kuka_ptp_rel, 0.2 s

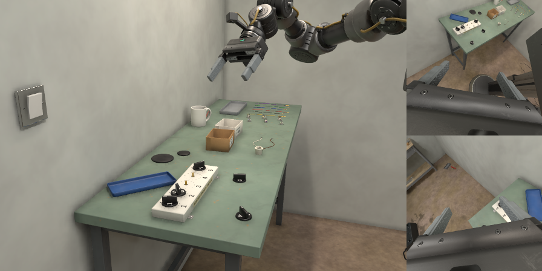R joints -31 67 59 133 -70 0 -77, 413 -469 401, 72 31 -62, 29 -95 -14, 110. L joints 91 42 -64 133 -60 17 -80, 392 63 484, -5 -73 -68, -100 6 1, 110. Torso joints 936. Camera 904 348 554, -43 -84 -32, -89 45 0

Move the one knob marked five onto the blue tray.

R: PTP_REL {A1 0.31, A2 -1.05, A3 -4.63, A4 -2.52, A5 2.90, A6 -3.13, A7 -3.32}
R: GRIP(70.0)
L: PTP_REL {A1 0.00, A2 -0.16, A3 -0.07, A4 -0.19, A5 -0.05, A6 -0.03, A7 -0.07}
